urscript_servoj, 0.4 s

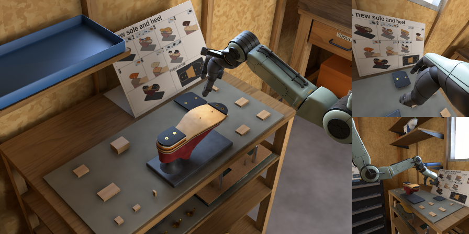R joints 10 13 94 -14 -69 51, 682 -122 959, 25 21 -95, 58 -81 -2, 51, tips 19 8 149, 19 104 150, 8 52 89, -13 48 80. Torso joints 784. Camera 99 874 1808, 43 -62 -66, -82 -58 1
servoj([0.1727, 0.2249, 1.6372, -0.2424, -1.2122, 0.8976])
rq_move(142)
set_thumb([0.019, 0.008, 0.149])
set_index([0.019, 0.104, 0.150])
set_middle([0.008, 0.052, 0.089])
set_ring([-0.013, 0.048, 0.080])
set_torso([0.784])

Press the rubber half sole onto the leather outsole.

servoj([0.2653, 0.3066, 1.4240, 0.0006, -1.0309, 0.5088])
set_middle([0.008, 0.052, 0.088])
set_ring([-0.013, 0.049, 0.079])
